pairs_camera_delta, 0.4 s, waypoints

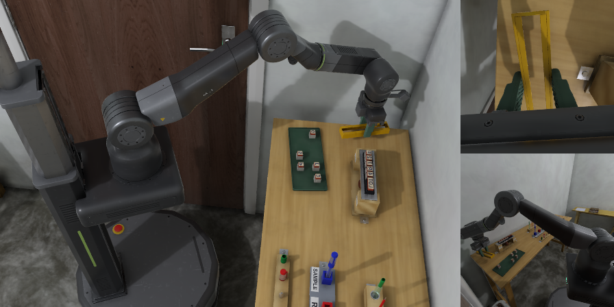R 429 -79 1608, 0 62 78, 14 78 -61, 34. Base. Camera 1274, -1 -62 -78

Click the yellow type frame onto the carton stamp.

position x=-7 y=-1 z=-77 rotation rx=+0.0 ry=-16.2 rz=-20.7 grip=-34 | base forward=+0 left=+0 turn_left=+0.0
